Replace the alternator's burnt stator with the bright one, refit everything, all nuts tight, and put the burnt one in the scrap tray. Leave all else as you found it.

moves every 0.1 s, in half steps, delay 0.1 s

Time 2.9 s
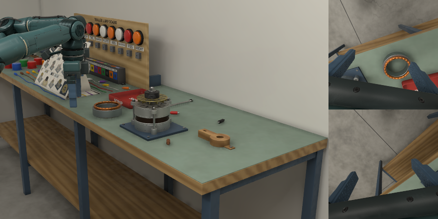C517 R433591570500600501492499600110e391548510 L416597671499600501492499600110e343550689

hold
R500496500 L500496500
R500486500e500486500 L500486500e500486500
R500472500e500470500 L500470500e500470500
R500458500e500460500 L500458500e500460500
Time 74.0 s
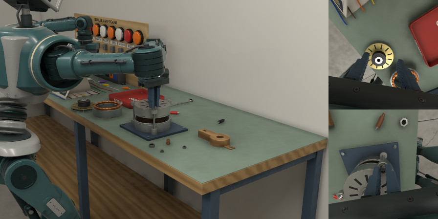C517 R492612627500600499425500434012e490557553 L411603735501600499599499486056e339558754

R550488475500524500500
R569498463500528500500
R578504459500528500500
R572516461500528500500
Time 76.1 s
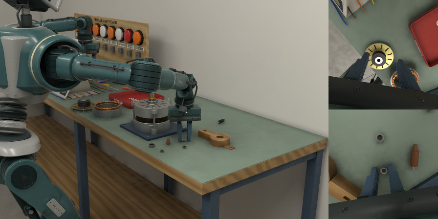C517 R519641613501600500401501490022e488566548 L411603735501600499599499486056e339558754

R497500499
R497482499
R498456501500500500540e496482493 Le500500500
R498426501500500500540e495476491
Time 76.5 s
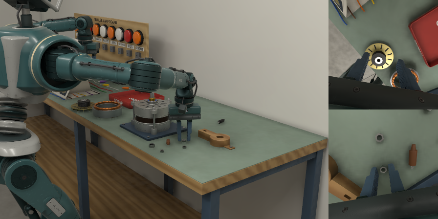C517 R519639613501600499401500490022e488566548 L411603735501600499599499486056e339558754

R500408500500500500540e493474490
R499402498500502500532
R498400501
R496406506500502500500
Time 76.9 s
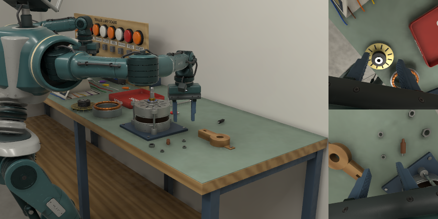C517 R519619613501600500400501490056e487561546 L411603735501600499599499486056e339558754

R490414512500504500500
R480426522
R471440532498502501500
R463458543498504501500e513476529
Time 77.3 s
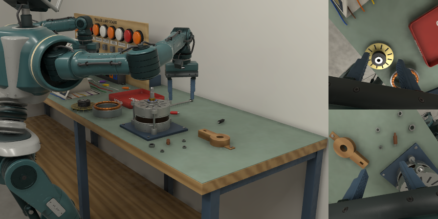C517 R516601616501600500400501493066e487556547 L411603735501600499599499486056e339558754

R454470555e514474536
R445484564500502500500e516476546
R438494572501502502500
R435500575501504502500
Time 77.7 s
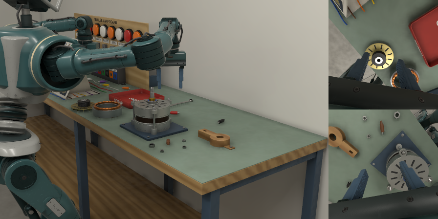C517 R507595627501600499400501494066e490551555 L411603735501600499599499486056e339558754

R435502575
R445508564500502500500
R458520550500502500500
R477544530e506504526
